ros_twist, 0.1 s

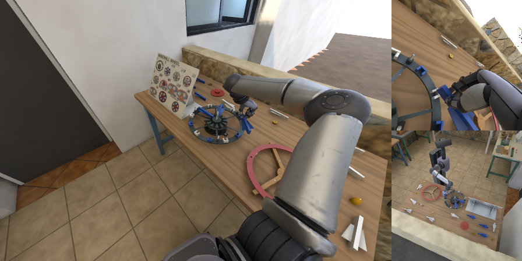R 461 -458 133, 0 1 -100, -30 -96 -1, 5, tips 13 29 105, 20 48 106, 5 46 105, -9 36 47. Base. Head -26 46. Camera 123 -37 536, 63 -30 -72, -43 -90 0

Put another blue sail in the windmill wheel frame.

twist: {linear: {x: 0.052, y: 0.098, z: 0.000}, angular: {x: -0.06, y: 0.02, z: 0.62}}
gripper: {position: 0.000}
thumb: {thumb_x: 0.000, thumb_y: 0.000, thumb_z: 0.000}
index: {index_x: 0.000, index_y: 0.000, index_z: 0.000}
middle: {middle_x: 0.000, middle_y: 0.000, middle_z: 0.000}
ring: {ring_x: 0.000, ring_y: 0.000, ring_z: 0.000}
cmd_vel: {linear: {x: 0.000, y: 0.000}, angular: {z: 0.00}}
head: {pan: 0.00, tilt: 0.00}
